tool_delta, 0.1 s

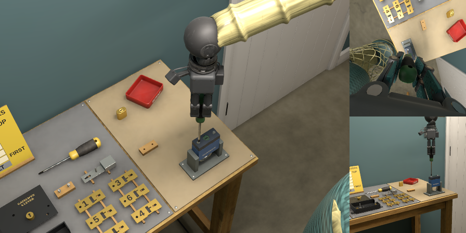R 62 963 748, 1 100 0, 3 0 100, 31. Camera 1262, 0 80 59, 100 0 0

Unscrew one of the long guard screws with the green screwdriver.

R500500499500501557486
